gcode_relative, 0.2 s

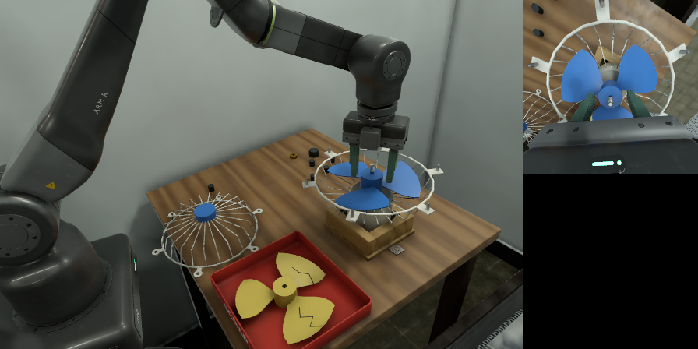R 675 -18 156, 0 0 -100, 67 -74 0, 59. Camera 308 -524 571, 22 81 -55, 94 -33 -11

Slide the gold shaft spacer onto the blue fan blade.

G91 G1 X-0.1 Y0.9 Z19.6
